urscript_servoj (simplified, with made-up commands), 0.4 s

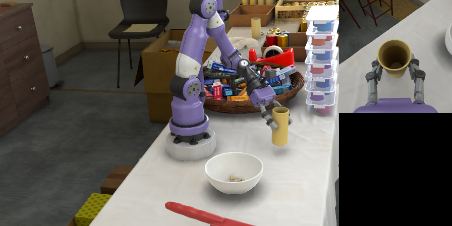R joints -56 16 144 58 18 75, 269 20 98, 61 -54 -58, -65 -76 3, 43. Camera 452 -1217 722, -35 84 -42, 93 34 -10
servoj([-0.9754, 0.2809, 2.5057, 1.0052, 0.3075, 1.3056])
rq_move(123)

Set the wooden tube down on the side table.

servoj([-0.9951, 0.4661, 2.5048, 0.9754, 0.1879, 1.4971])
rq_move(170)
